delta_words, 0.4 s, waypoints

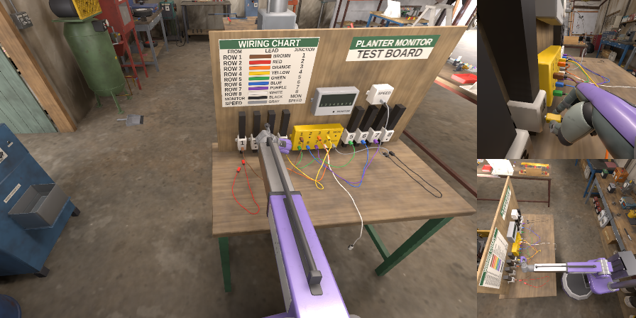R 247 756 928, 8 81 59, 100 -4 -8, 0, tips 13 38 120, 16 62 122, 7 32 69, -8 28 63, -17 31 56. Base. Camera 1692, 0 67 74, 100 0 0

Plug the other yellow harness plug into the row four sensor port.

R left 1 down 1 away 10 cw 1 tipleft 7t508528484i507466485m500500500r499500500l500500501 B500500500
